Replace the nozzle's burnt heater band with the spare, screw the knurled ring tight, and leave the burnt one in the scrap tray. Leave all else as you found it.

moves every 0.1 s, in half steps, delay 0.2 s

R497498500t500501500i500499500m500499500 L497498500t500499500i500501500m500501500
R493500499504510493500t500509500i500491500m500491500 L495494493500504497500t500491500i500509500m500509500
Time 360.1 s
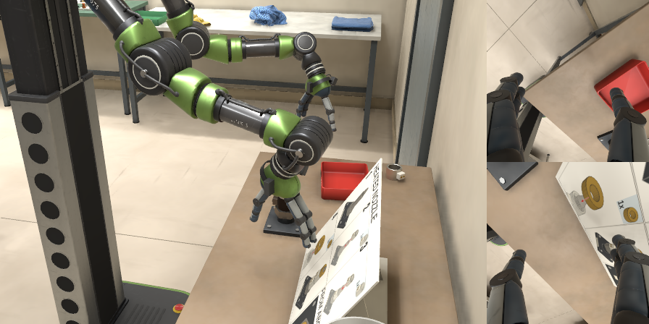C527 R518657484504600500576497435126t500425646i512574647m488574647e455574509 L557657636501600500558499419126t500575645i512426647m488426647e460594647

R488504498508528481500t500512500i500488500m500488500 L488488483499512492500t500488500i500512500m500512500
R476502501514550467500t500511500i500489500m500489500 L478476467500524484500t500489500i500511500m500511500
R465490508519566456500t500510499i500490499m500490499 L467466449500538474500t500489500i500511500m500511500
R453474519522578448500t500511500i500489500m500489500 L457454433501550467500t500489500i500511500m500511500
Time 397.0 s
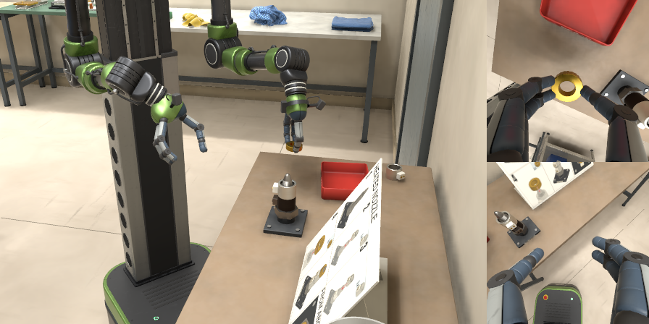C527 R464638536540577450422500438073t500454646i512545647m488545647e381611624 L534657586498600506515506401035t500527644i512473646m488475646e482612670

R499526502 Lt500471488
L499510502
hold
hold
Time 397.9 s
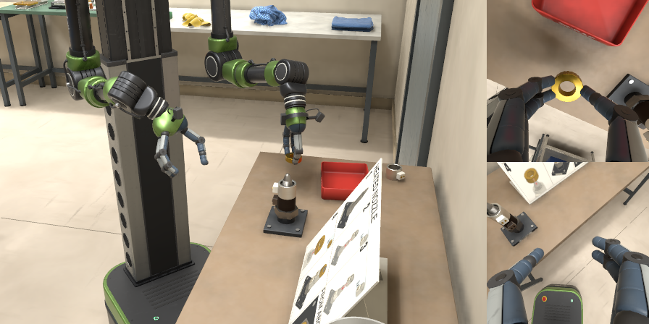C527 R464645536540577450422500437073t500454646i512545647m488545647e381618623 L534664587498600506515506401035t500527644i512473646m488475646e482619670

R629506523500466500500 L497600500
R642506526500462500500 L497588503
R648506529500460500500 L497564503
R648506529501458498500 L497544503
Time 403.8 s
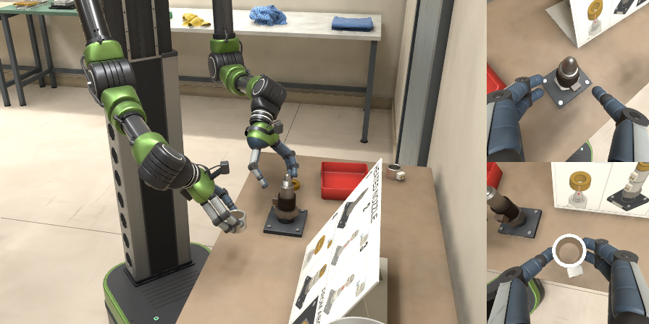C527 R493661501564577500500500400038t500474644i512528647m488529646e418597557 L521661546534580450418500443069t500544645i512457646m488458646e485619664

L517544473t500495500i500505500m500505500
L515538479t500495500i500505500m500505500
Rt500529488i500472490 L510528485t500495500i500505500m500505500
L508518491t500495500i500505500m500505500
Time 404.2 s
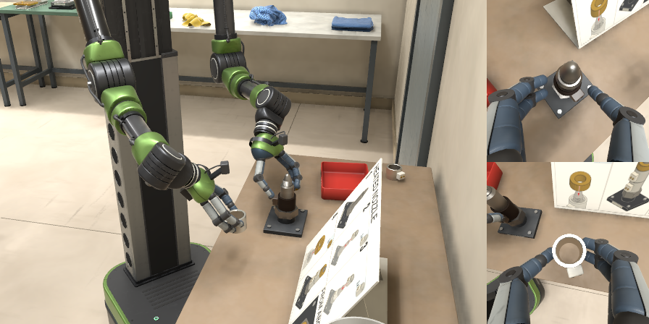C527 R493661501564577500500500400038t500474644i512528647m488529646e418597557 L524667542534580450418500443059t500539645i512462646m488463646e486619660

Lt500495500i500505500m500505500
Lt500495500i500505500m500504500
Lt500495500i500505500m500505500
Lt500495500i500505500m500504500
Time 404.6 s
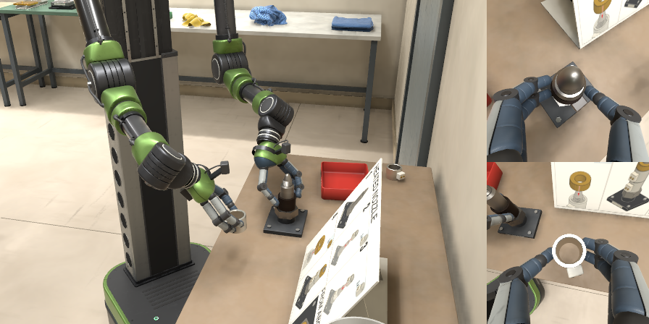C527 R493661501564577500500500400038t500474644i512528647m488529646e417597557 L525671540534580450418500443048t500533646i512468646m488468646e488618657

Lt500499500i500501500m500500501
Lt500488496i500509498m500508498
Lt500476491i500518495m500518495
L499496502t500468486i500526491m500526491
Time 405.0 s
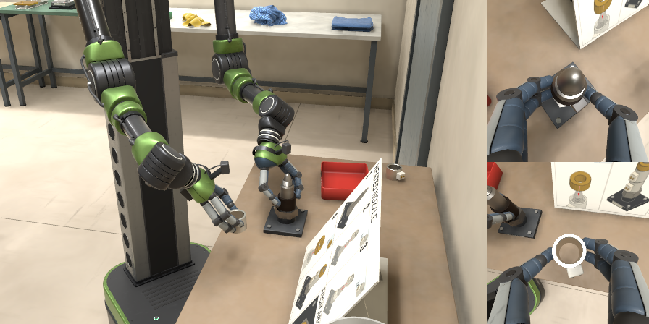C527 R493661501564577500500500400038t500474644i512528647m488529646e417597557 L525671540534580450418500443042t500530646i512471647m488471647e488618657

L499476502
L500452503i500527491m500526491
L500426503
L500408503
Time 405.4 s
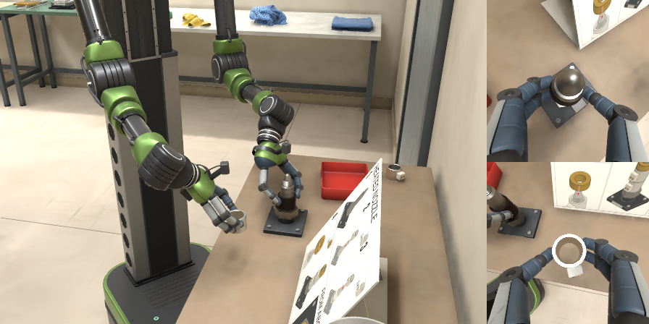C527 R493661500564577500500500400038t500474644i512528647m488529646e417597557 L525669539534580450418500443038t500527644i512471646m488472646e488618657

L499398504
L501394506
L510396513500498500500
L524406528500496500500
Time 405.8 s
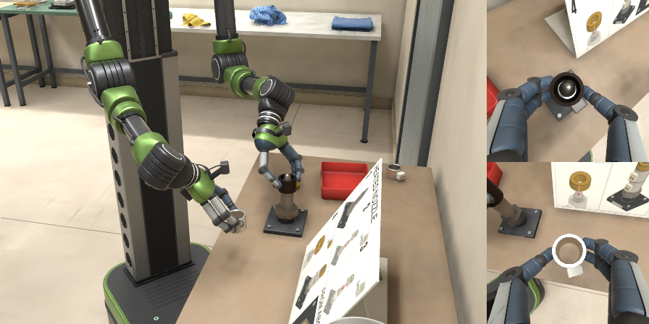C527 R493661501564577500500500400038t500474644i512528647m488529646e417597557 L525654540534580450418499443038t500527644i512472646m488472646e488618657

L554436557500490500500
L581472585500484500500
L598512604500478500500
L603540611500476500500
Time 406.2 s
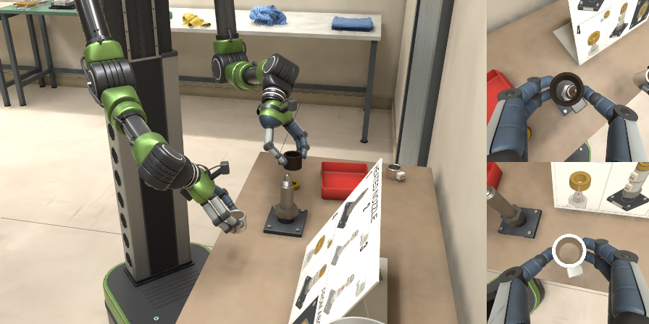C527 R493661500564576500500500400038t500474644i512528647m488529646e418597557 L530643544535580451419499441038t500527644i512472646m488472646e488618658

L603560611500474500500
L600570608501474498500
L598574607501474498500
L598574607501474498500
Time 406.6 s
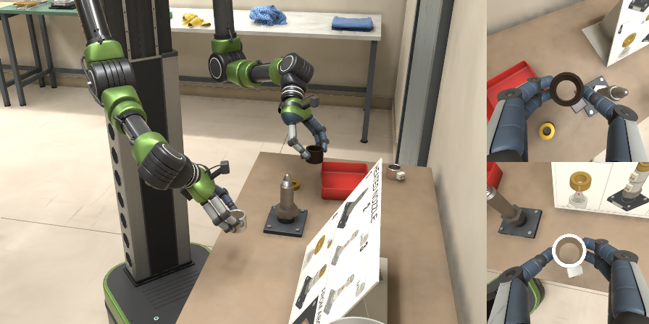C527 R493661501564577500500500400038t500474644i512528647m488529646e417597557 L549651563542580456429499430038t500527644i512472646m488472646e485619667

L597574606500476500500
L592570599500476500500
L576560584501480498500
L557544563501484498500
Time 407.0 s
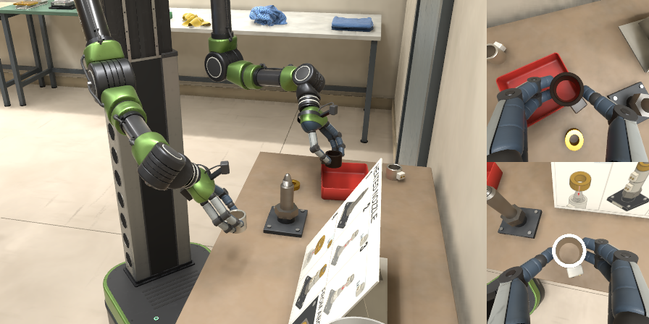C527 R493661501564577500500500400038t500474644i512528647m488529646e418597557 L564663580547580462438499421038t500527644i512472646m488472646e482619670

L534526541
hold
Rt500528489i500472489m500472490
hold
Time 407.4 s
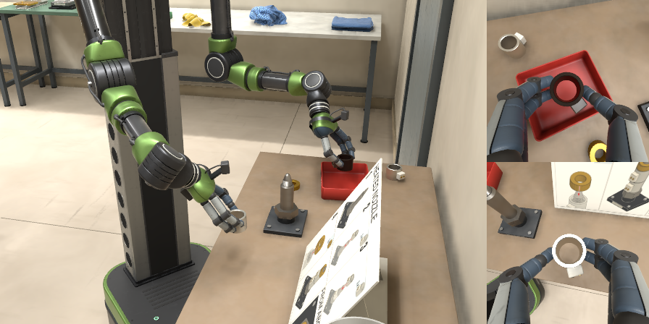C527 R493661501564577500500500400038t500474644i512528647m488529646e418597557 L572668588549580466444499417038t500527644i512472646m488472646e482619670

hold
hold
L501520498503500503500
L503542497507500504500
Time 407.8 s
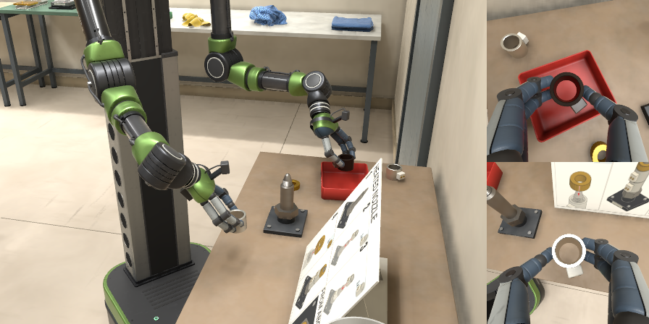C527 R493661501564577500500500400038t500473644i512528646m488529646e418597557 L572669588550580466444500417038t500527644i512472646m488472646e482619670

L503564497
L500572497
L500564500502500501500
L499548502
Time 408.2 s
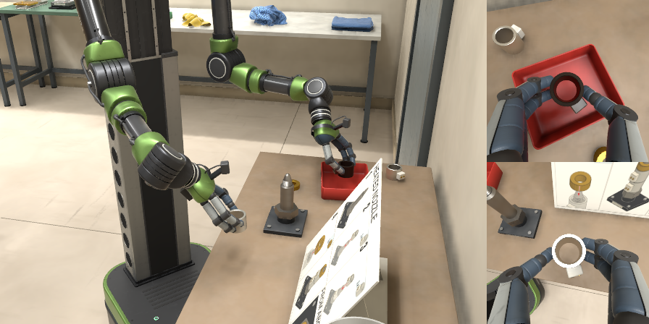C527 R493661501564577500500500400038t500473644i512528646m488529646e418597557 L572675587549582468444501417038t500527644i512472646m488472646e484619669

L499528502
hold
hold
Lt500471489m500527491
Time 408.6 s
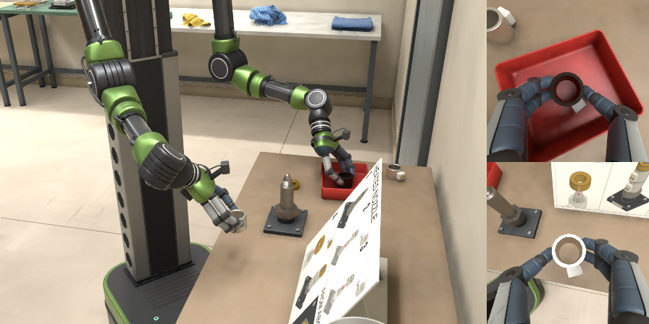C527 R493661501564577500500500400038t500473644i512528646m488529646e418597557 L573683587548582469444501417038t500527644i512472646m488472646e486619668

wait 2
Lt500485495i500514496m500514496
L499500502t500500499i500501500m500501500
L497498503t500501500i500499500m500499500
L496494502t500502500i500498500m500497500
L493474505t500503500i500497500m500497500
L494448511500498500500t500508501i500492500m500492500
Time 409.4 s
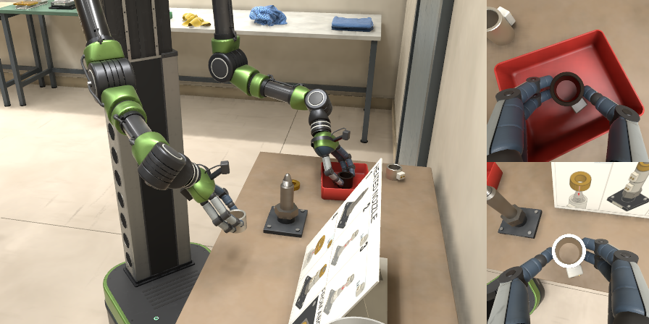C527 R493661501564577500500500400038t500473644i512528646m488529646e418597557 L572683587548582469444502417042t500529644i512470647m488470646e486619668

L512422523501492498500t500516501i500484500m500486500
L538414539503486497500i500488500
L582432555504476495500
L618462564505466494500m500497500
